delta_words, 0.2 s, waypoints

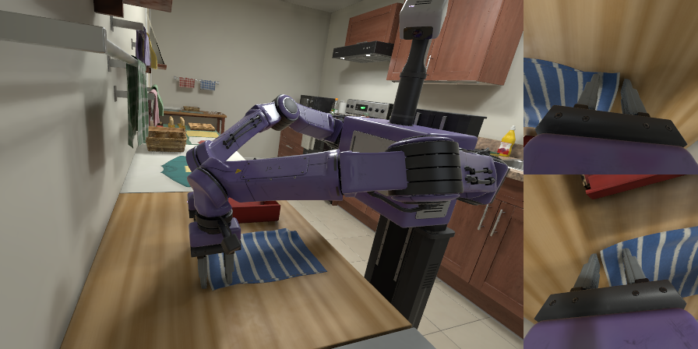R -96 378 623, 8 100 3, 95 -9 30, 43. L -54 379 471, 8 100 3, -95 8 -29, 41. Base. Camera 393, 3 30 95, 99 -11 0

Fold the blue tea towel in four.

R down 3 tipaway 0 L down 2 tipaway 0 open 3 B500500500
